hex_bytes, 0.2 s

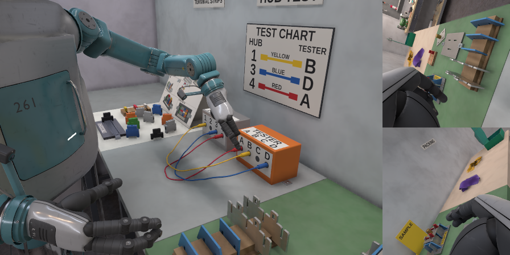R -93 270 353, 77 10 62, 62 10 -78, 96, tips 15 -12 123, 21 106 124, 4 106 125. L 108 332 716, 39 92 7, -19 1 98, 47, tips 15 -4 124, 15 -89 125, 6 -43 74. Base. Camera 512, -1 38 92, 100 2 0

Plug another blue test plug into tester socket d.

done
